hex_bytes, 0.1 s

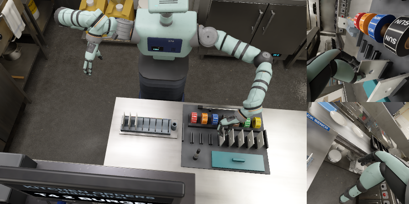R -257 886 696, 0 100 0, -45 0 -89, 81, tips 13 -10 103, 18 89 104, 3 90 105. L 352 1154 480, -5 85 -52, 100 0 -9, 0, tips 13 -34 104, 20 -46 105, 5 -46 105. Base. Camera 1249, 0 87 50, 100 0 0

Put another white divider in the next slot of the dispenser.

800800800800800800000800800800800800800800800800778805723800800800FFF8008008007F780E805800800800800800800
